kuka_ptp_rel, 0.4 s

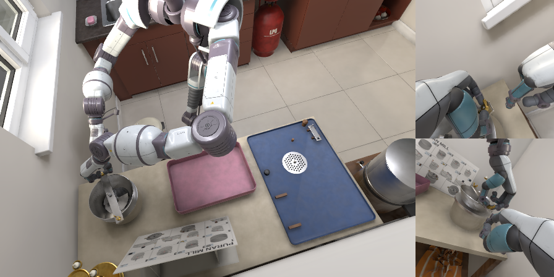R joints 40 44 -39 117 33 -52 20, 656 -118 102, 22 14 -97, 83 50 26, 0, tips 45 96 117, 40 136 150, 8 50 80. L joints 104 32 -105 99 55 -47 49, 746 -15 157, 1 2 -100, -84 55 1, 4, tips 25 -41 133, 27 -75 135, 9 -54 92. Torso joints 514. Base. Camera 752 675 1113, -37 -35 -86, -56 83 -9

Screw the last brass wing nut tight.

R: PTP_REL {A1 0.05, A2 0.01, A3 0.04, A4 0.08, A5 0.00, A6 -0.06, A7 0.02}
L: PTP_REL {A1 2.10, A2 -0.37, A3 -2.61, A4 -3.64, A5 16.01, A6 7.75, A7 -24.62}
L: GRIP(1.6)
L: SET_thumb({thumb_x -0.2, thumb_y -1.2, thumb_z 0.6})
